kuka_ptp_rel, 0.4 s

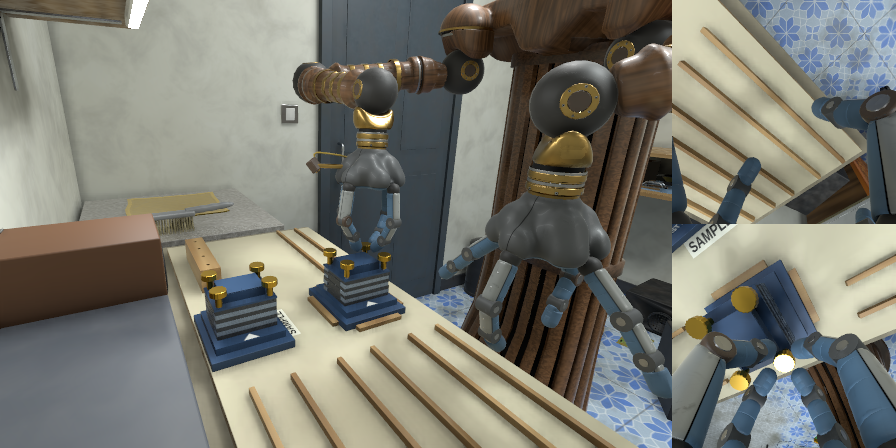R joints 20 85 -95 109 80 -82 -109, 582 79 130, 6 7 -100, -94 -32 -8, 31, tips 0 -25 179, 25 -1 179, 0 25 179, -25 0 179. L joints 77 95 -105 123 86 -74 50, 531 409 115, 0 0 -100, -100 -6 0, 88, tips 0 54 179, 146 0 158, 0 -54 179, -146 0 157. Torso joints 367. Camera 951 688 391, -42 -85 -31, -90 44 2

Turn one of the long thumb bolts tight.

R: PTP_REL {A1 -0.22, A2 2.38, A3 -1.51, A4 0.09, A5 1.58, A6 2.27, A7 -38.40}
R: GRIP(27.1)
R: SET_thumb({thumb_x 0.0, thumb_y 3.1, thumb_z 0.0})
R: SET_index({index_x -4.3, index_y 1.0, index_z -0.1})
R: SET_middle({middle_x 0.0, middle_y -3.4, middle_z -0.2})
R: SET_ring({ring_x 2.7, ring_y 0.0, ring_z 0.5})
L: PTP_REL {A1 0.06, A2 0.20, A3 0.28, A4 0.07, A5 0.32, A6 -0.13, A7 -0.05}
L: GRIP(88.1)
SET_torso({t1 -2.9})
